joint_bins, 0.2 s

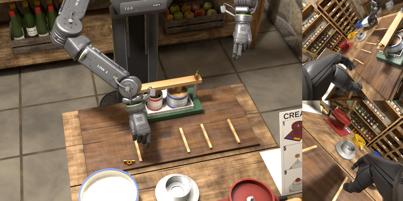R joints 90 26 -115 76 60 -43 64, 654 -113 100, 0 1 -100, 99 11 0, 27, tips 13 12 105, 13 67 105, 5 36 62, -8 33 55, -18 33 50. L joints 115 89 -113 133 75 -58 29, 424 295 237, 0 0 -100, -94 33 0, 44, tips 12 -11 105, 20 -68 106, 5 -68 105, -8 -34 55, -18 -33 49. Torso joints 683. Base. Camera 1569 -291 1258, -68 15 -72, 22 98 0

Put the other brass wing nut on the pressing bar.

120 128 126 104 139 138 117 88 128 128 128 128 128 128 128 128 128 128 128 128 128 128 128 128 128 128 128 128 128 128 139 128 128 128 128 128 128 128 128 128 128 128 128 128 128 128 128 128 128 128
